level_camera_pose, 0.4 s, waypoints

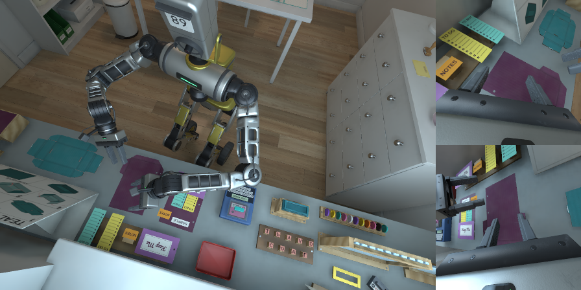R -320 773 286, 22 72 -66, -91 40 12, 40. L -243 782 151, -74 67 -6, -8 0 100, 80. Base. Camera 852, 8 90 43, 100 -9 0
R420693322522572434409540512040 L439696288426567494492500600080 B500500500

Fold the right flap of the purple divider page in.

R419699322522572434409540513040 L438701288426567494492500600080
